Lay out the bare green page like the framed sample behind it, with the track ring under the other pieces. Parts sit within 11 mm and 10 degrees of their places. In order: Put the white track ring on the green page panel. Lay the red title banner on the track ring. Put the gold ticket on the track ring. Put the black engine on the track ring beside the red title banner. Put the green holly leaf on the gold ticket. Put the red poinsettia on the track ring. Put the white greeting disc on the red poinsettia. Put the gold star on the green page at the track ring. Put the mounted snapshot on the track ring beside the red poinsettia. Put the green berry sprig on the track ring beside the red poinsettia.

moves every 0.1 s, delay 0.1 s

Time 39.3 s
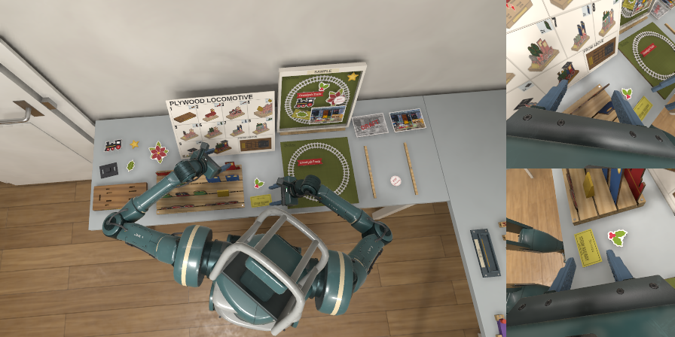C573 R513836320436577496494500600058e609806280 L462814355546574549574498433084e380786281

R494503499500497500500 L480500502500496501500e491475489
R493503499500498500500 L483499502500496501500e503523486
R493503499500498500500 L480500502500495500500e510546481
R493502499500497500500 L473502502499493500500e508535479
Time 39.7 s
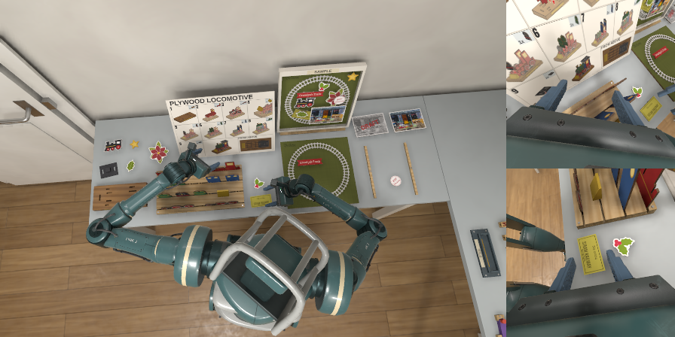C573 R509838319437578493488500599058e606807282 L453813355542574552579498438084e376779274

R493502498500497500500 L459501504499491501500e503517476
R494503498 L448501506499488501500
R496502499500499500500 L442501508499487501500
L441500509499486501500
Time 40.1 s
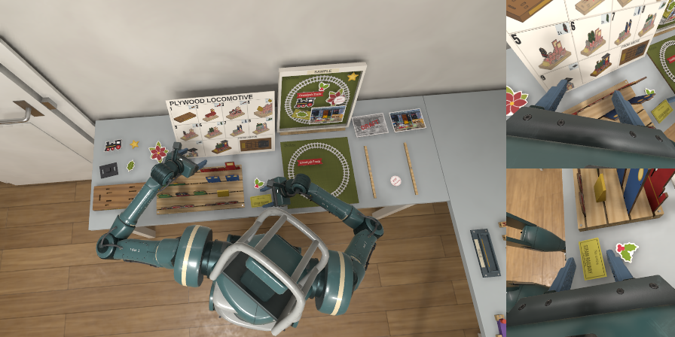C573 R506839318438578490484500599058e604808284 L437814357535575556586498449084e378791264

L442500511499486501500
L443500512500486501500
L443500514500487501500
L443500514499487501500
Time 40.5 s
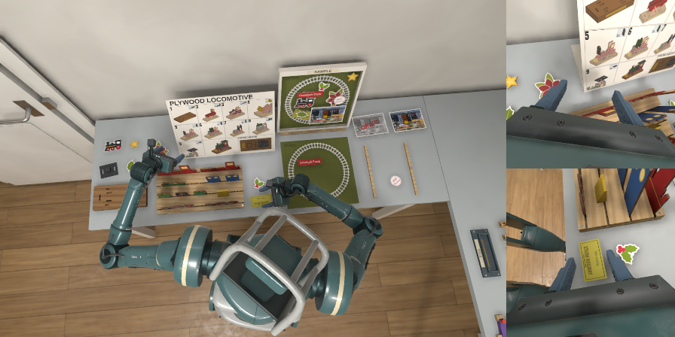C573 R506839318438578490484500599058e603808284 L412814361523576561594498467084e380794258

L443499516499487501500
L444500516499487501500
L444501516500488501500
L443502516500488501500
